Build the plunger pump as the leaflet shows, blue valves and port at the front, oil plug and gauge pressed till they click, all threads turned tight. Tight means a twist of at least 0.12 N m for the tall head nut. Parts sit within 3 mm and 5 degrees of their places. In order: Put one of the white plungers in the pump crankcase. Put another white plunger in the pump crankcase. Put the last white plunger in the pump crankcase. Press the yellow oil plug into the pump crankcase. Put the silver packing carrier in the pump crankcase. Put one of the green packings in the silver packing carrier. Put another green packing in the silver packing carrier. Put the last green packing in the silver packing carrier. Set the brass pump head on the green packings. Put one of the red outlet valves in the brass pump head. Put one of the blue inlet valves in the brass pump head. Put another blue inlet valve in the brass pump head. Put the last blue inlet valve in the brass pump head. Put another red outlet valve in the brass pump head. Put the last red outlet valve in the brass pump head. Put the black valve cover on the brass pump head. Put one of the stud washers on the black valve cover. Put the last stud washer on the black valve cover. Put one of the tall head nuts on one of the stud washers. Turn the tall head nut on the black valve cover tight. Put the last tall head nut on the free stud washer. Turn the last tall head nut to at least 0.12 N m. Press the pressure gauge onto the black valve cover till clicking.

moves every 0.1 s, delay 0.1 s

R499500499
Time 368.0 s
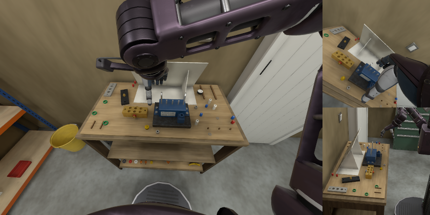C550 R493559317500600500510500600081t513490603i518589604m503590605r489590602l476588586e558502287 E506549

Rm500499500
Ri498500500m500484499r500491501l500498501
Ri496500500m500463488r500464495l502480506
Ri496500500m501454468r502447472l505455497
Rm502466464r502458456l506449473
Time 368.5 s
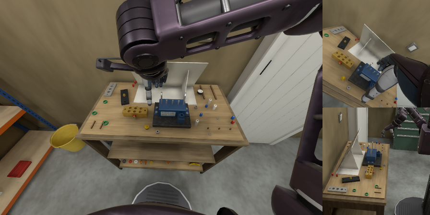C550 R493559317500600500510500600068t513490603i514589604m504551591r490551595l478564591e558502287 E506549

Rm501486474r502482464l503470461
Rl502491469
Rm500499494l500500489
Rt500501500i499498500r500500496l500500496
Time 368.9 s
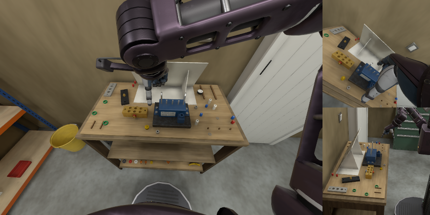C550 R493559317500600500510500600060t513489603i513588604m505537566r491533559l482532553e558502287 E506549

R504503498500499499500t500511501i499488501e503498497
R512509495500499498500t500515501i500488501e507494491
R524516493500498497500t500514501i500490500e513489484
R534523492500497495500t500512500i500491499e517487479
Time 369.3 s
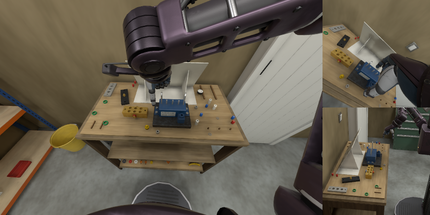C550 R497561316501600500509500600042t513502605i513575606m505536563r492533556l482533550e560501285 E506549

R543526497499496494500t500513500i500490500e523493482
R546528504499496493500t500511500i500489500e529506491
R547527513500495492500t500505500i500495500m500500499e533516499
R546526521500495492500t501516497i502484497m500500498r500501498l501501498e532521502
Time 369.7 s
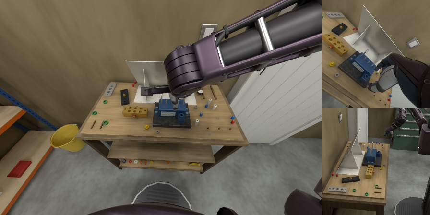C550 R515572317510600500503500600022t513516605i513563606m505536563r492533556l482533550e569499279 E506549

R544523526500495492500t500500499i500496499m501500500r500501500l501500500e531524503
R543523528500495492500t501512497i501486496m500500499r500500499l501500499e531527503
R543522529501495492500t499495501i498506501m500500501r500500501l500500501
R544522529501496493500
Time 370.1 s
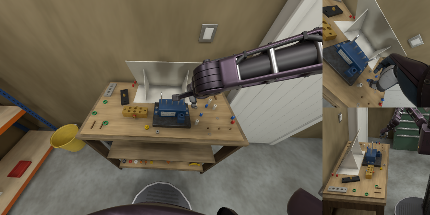C550 R534582327520598501495500600007t513525603i514552603m505536561r492534555l482533549e582509280 E506549

R543521530501496493500i499508502e529534499
R542522530501495492500e528540500
R541523532501495492500e524541501
R539523535502495492500e517538503
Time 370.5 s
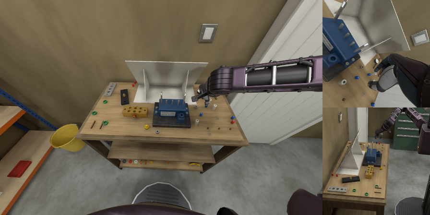C550 R552591340530595503489501599017t512518604i513560605m505536562r492534556l482533550e593522280 E506549

R536524538502495492500e509531506
R532525540502495493500e502529510
R529525542502496493500e497527513
R527525544503495492500
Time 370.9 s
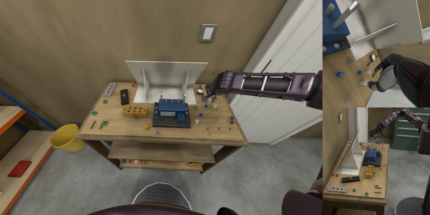C550 R567601356539592506482501598018t512518604i513560605m505536562r492534556l482533550e597536282 E506549

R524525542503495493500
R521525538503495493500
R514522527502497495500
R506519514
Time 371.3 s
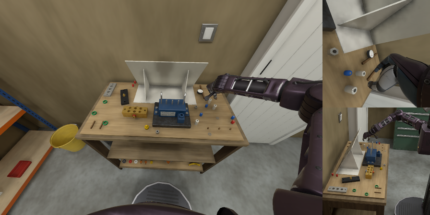C550 R578613373548587511475501597018t512518604i513560605m505536562r492534556l482533550e591547291 E506549

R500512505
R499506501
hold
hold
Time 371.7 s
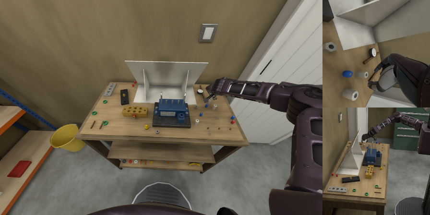C550 R579617374548587512475500597018t512518604i513560605m505536562r492534556l482533550e590549292 E506549

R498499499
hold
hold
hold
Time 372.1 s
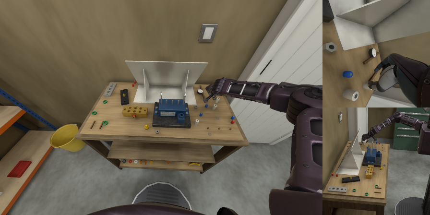C550 R579617374548587512475500597018t512518604i513560605m505536562r492534556l482533550e591549292 E506549

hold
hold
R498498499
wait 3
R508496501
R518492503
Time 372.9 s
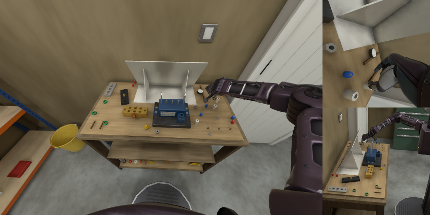C550 R578617374548587512475500597018t512518604i513560605m505536562r492534556l482533550e591549292 E506549

R529490504e510502491
R532492504
R523501503
R510508501
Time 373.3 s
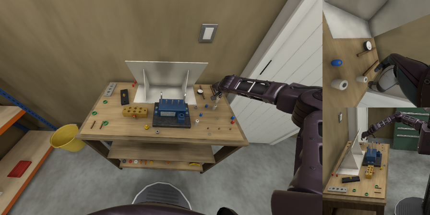C550 R590614376548587512475500597018t512518604i513560605m505536562r492534556l482533550e594551289 E506549

R501508500
R499504500
hold
R499500499
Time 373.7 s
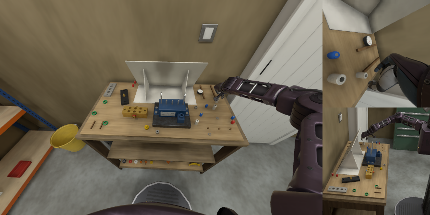C550 R592617377548587512475500597018t512518604i513560605m505536562r492534556l482533550e593552289 E506549

hold
hold
R499508499t500504500i500497500
R500517499t501508499i501492499m500500498r500500498l500500498
R500521499t500503500i500497500m500501500r500500499l500499500
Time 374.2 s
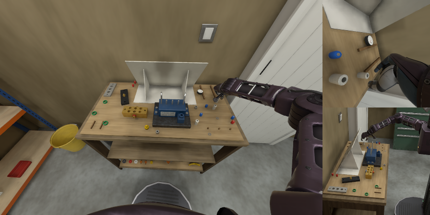C550 R592619377548587512475500597015t512520604i513559605m505536562r492534556l482533550e593553290 E506549

R500519499t500504500i500496500m500500501r500500501
R499512499i500497500r500500501l500500501
R499505499t500503500i500496500
Rt500503500i500496500
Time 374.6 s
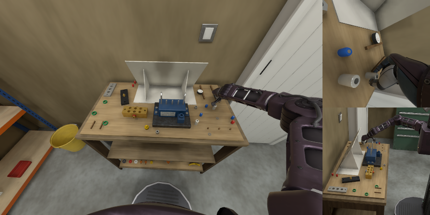C550 R592626377548587512475500597008t513525604i513554605m505536563r492534556l482533550e592558291 E506549

Rt500500501i499500500
Rt500504499i500495498m500500499r500500499l501500499
Rt501507498i501492498m500500497r500500497l501500498
Ri501493498
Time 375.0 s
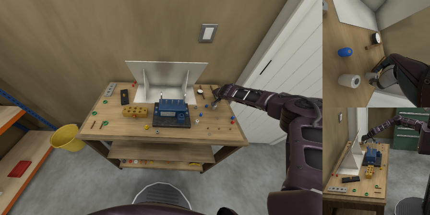C550 R592626377548587512475500597006t512526605i513552605m505536562r492534555l482533550e592558291 E506549

Rt500508498i501492498m500500497l501500498
Rm500500497r500500498l500500498
Rr500500498l500500498
Rt501507498m500500497r500500498l500500498
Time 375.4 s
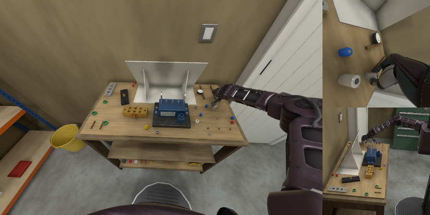C550 R592626377548587512475500597005t512526604i513552605m505536558r492534552l482533547e592558291 E506549

hold
Ri501493498m500500498r500501498l500501498
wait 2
Rm500501499r500501499l500501499
R498494499
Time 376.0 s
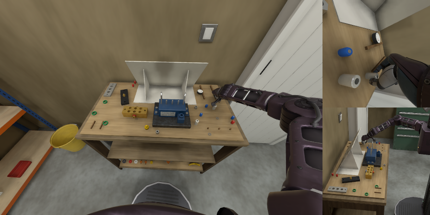C550 R592626377548587512475500597006t513526604i513552605m505537555r492535549l482534544e592558291 E506549

R498485499
R493474497
R484465493500499500500e506477494
R475459490e505474494
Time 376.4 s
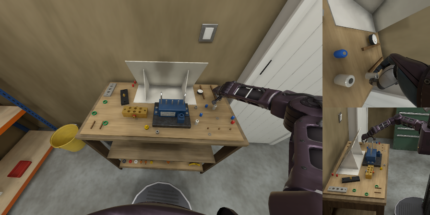C550 R591621376548587512475500597006t513526604i513552605m505537554r492535548l482535544e593555290 E506549

R469457488500499500500e503472494
R467456487
R467456487500499500500
R467456487
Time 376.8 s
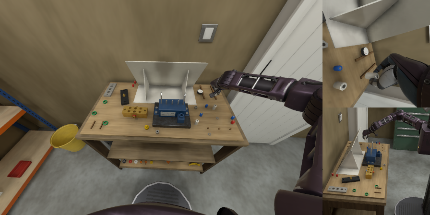C550 R580604372548587513474500596006t513526604i513552605m505537554r492535548l482535544e595544287 E506549

R466456487
R466456487e491473499
R465458486500499499500
R461463485
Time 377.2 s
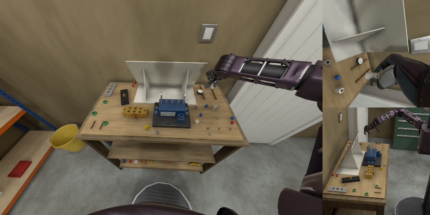C550 R567587367548587514473499596006t513526604i513552605m505537554r492535548l482535544e593534286 E506549

R457471484499499500500
R452480482499499500500
R449489481e474478509
R448500480500499500500e468475510
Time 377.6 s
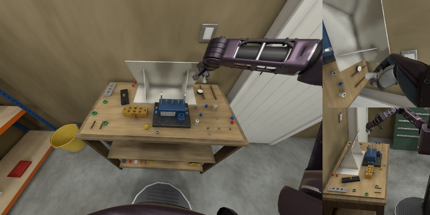C550 R547574359548586515471500596006t513526604i513552605m505537554r492535548l482535544e584523289 E506549

R450511480e464477510
R456522483500499500500e467490513
R463530486e472503516
R473531490e480511516
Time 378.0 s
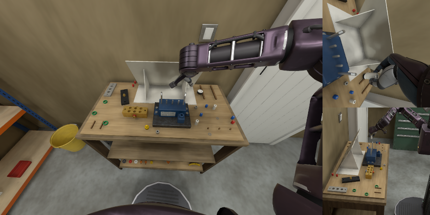C550 R530578353548586515470500595006t513526604i513552605m505537554r492535548l482535544e573518293 E506549

R484528493499499501500e488513512
R493521496
R498513498
R499508499
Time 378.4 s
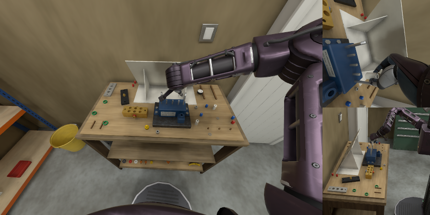C550 R523589350548587515469500595006t513526604i513552605m505537554r492535548l482535544e567522298 E506549

R499506499
R499505499
R499504499
hold
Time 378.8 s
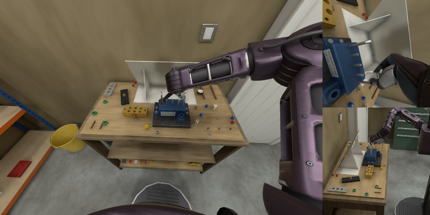C550 R523592350547587515469500595006t513526604i513552605m505537554r492535548l482535544e567524299 E506549

hold
hold
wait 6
R498504500501500500500
R498507500
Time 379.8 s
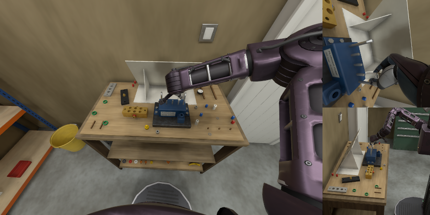C550 R523593350547587516469500595006t513526604i513552605m505537554r492535548l482535544e567525299 E506549

R498506500
hold
R499503499
R499506499
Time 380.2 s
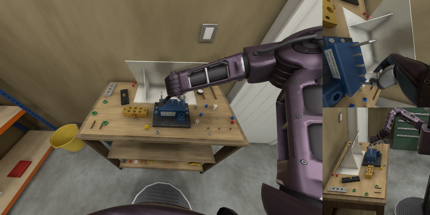C550 R523595350547587516469499595006t513526604i513552605m505537554r492535548l482535544e566526300 E506549

R499512499
R499516499
R499516499
R499513499
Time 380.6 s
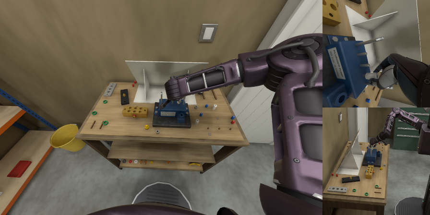C550 R523601350547587516469499595006t513526604i513552605m505537554r492535548l482535544e566529301 E506549

R499507499
hold
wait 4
R499499499t500505499i501495499
Rt500502500i500499500e497497500
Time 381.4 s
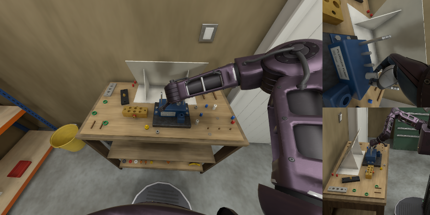C550 R523603350547587516469499595006t513526604i513552605m505537554r492535548l482535544e566531302 E506549

Rt500499500i500501500
Rt500497500i500503500
Rt500495500i500505500
R499499499t500494500i500506500m500500502r500499503l500498502
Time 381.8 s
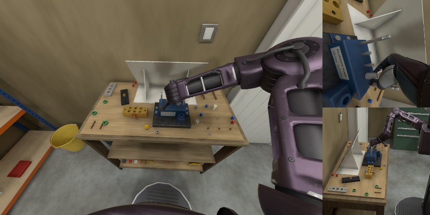C550 R523603350547587516469499595010t512524605i513555606m505537554r492535548l482535544e565531302 E506549

Rt500496500i499504500m500498504r500499504l501498503
Ri500501500m500499506r500499503l500499504
R499494499t500498500i500501500m500500505r500500502l500500503
R499485499i500501500m500500502r500500502l500500502
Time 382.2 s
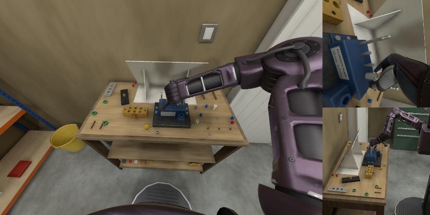C550 R523603350547587516469499595016t512519605i513559606m505536559r492534552l482533547e565530302 E506549

R501473500500501502500m500500502
R504460501499502505500r500500502l500500501
R515456502498504507500l500500502e522478480
R529459504497505509500e532482475
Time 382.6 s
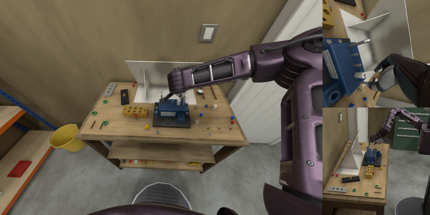C550 R524591350543589514471499596018t512518605i513560606m506536562r492534554l482533549e569525298 E506549

R541469507497505510500r500500501e540493474
R550482509498504510500e543504474
R554495510498504509500e540512476
R555502510498505509500e536516477
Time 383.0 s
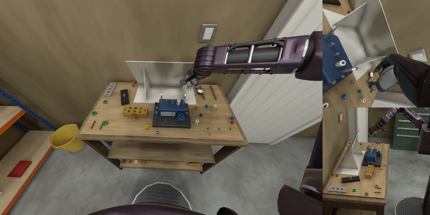C550 R542581354531595508477499597018t512518605i513560606m506536562r492534555l482533550e584522288 E506549

R553510509498505509500e531519480
R550519508498504509500e527522483
R545528508499504509500e522524487
R541536507499505509500
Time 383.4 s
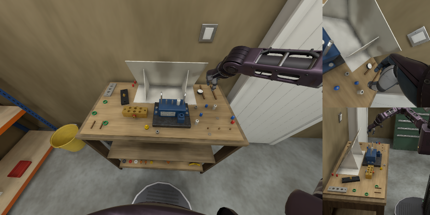C550 R563586358519598503484500599018t512518605i513560606m506536562r492534556l482533550e597529280 E506549

R535542506499504509500
R532544505499504509500
R529543504500504508500
R524540503500504507500
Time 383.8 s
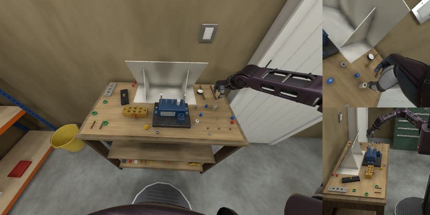C550 R577603361506600501490500599018t512518605i513560606m506536562r492534556l482533550e603541277 E506549

R516533502
R507522501500501502500e499510503
R501513500e498503503
R499506499e499502502
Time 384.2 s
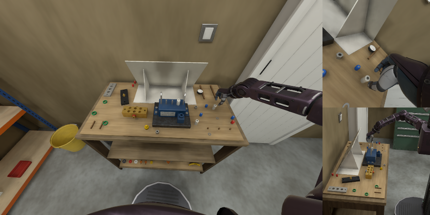C550 R583616362500600500492500600018t512518605i513560606m506536562r492534556l482533550e603548278 E506549

R498502499
hold
hold
R498508500t500501500i500498500
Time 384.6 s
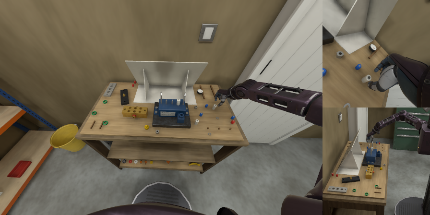C550 R583617362500600500493500600018t512518605i513560606m506536562r492534556l482533550e603549278 E506549

R498517500t501506499i501493499m500500499r500500499l501500499
R499521500t500501500i500498500m500501500r500499500l501500500
R500519500t500505500i500495500
R499511499i500496500m500500501
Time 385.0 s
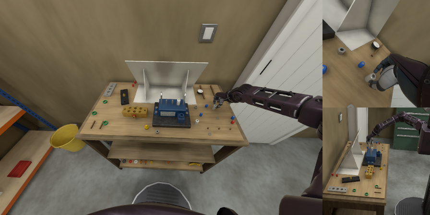C550 R583624362500600500492500600013t513521604i513557605m506537562r492534555l482533550e602552280 E506549

R499504499t500504500i500494500
Rt500504500i500495500r500501500
Rt500504500i500498500
Rt500502500i500496499
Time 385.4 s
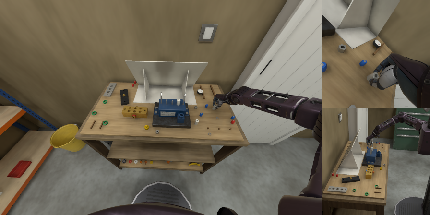C550 R583626362500600500492500600007t513525605i513552606m506536562r492534556l483533550e602553280 E506549

Rt501506498i502491497m500500498r500500498l500500498
Rm500500497
Rt501509497i502490497r500500497l500500498
Ri501492498m500500497l500500498
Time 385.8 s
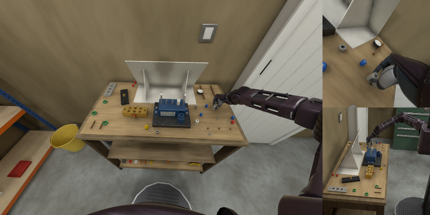C550 R583626362500600500493500600006t513525604i514551605m506536560r492534554l482533549e602553280 E506549

Rt501509498r500500498
Ri501491497m500500497r500500498l500500498
R498494499
R498485499m500500497r499500498l500501498
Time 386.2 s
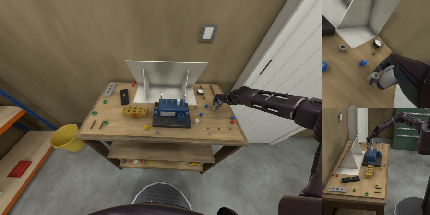C550 R583626362500600500493500600006t513525604i514551606m506537557r492534551l482533546e602553280 E506549

R492474498
R482465497e501481497
R473460495500499500500i501492498m500501499r500501499l500501499e499478499
R467457494e498476498
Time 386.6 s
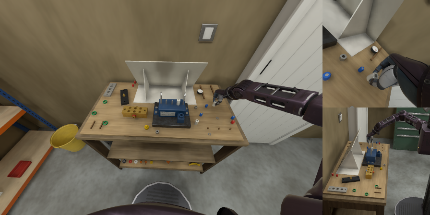C550 R578615361500600500492500600006t513525604i514550605m506537555r491534550l482534545e603549279 E506549

R466458493500499500500
R464457494500499500500
R463456494
R464456494499499500500
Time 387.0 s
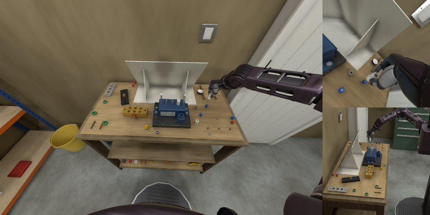C550 R565598359500600501491499600006t513525604i513551606m506538554r492535549l482535544e601540279 E506549

R463459493499498500500e487475505
R458463493
R453471492
R449482492500499500500
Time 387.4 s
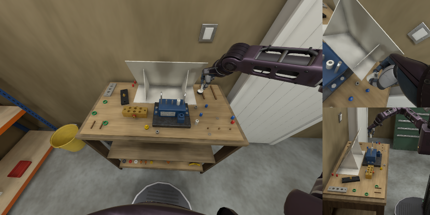C550 R549581356500600500489500599006t513525604i513551606m506538554r492535549l482535544e596530281 E506549

R447492491e474486517
R445500491500499500500e471488519
R448509491500499500500e470494520
R453519492500499500500e472501520
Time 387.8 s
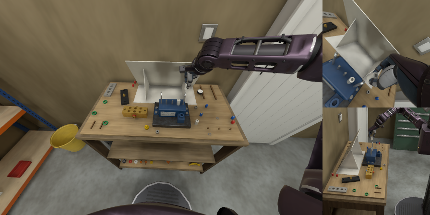C550 R527579353500600500488500599006t513525604i513551606m506538554r492535549l482535544e586524288 E506549

R465524494500499500500
R479524496
R491519497
R497513498
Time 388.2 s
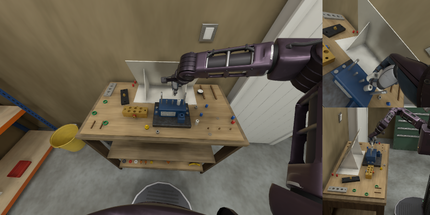C550 R516588351501600500487500599006t513525604i513551606m506538554r492535549l482535544e576526295 E506549

R499509499500499500500
R499507499
R499505499
R499503499
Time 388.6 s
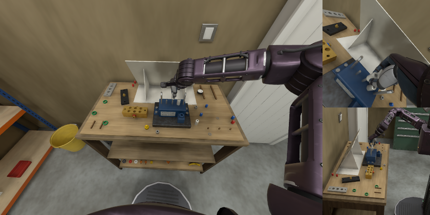C550 R515592350500600500486500599006t513525604i513551606m506538554r492535549l482535544e576528296 E506549

hold
R499500499
R498500499
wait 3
R499503500
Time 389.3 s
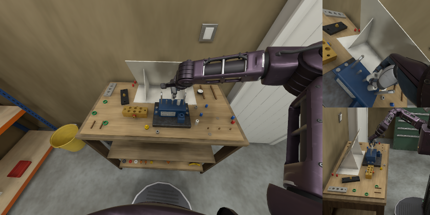C550 R515593350500600500486500599006t513525604i513551606m506538554r492535549l482535544e576529297 E506549

R499506501501500499500
hold
R498501500
R498503499
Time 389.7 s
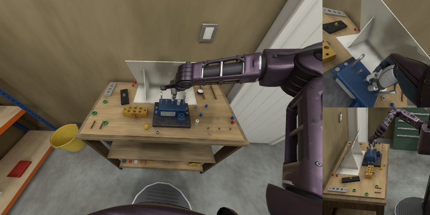C550 R515595351501600501486500599006t513525604i513551606m506538554r492535549l482535544e576530297 E506549

R498507499
R499512499
R499516499
R499516499e499506503
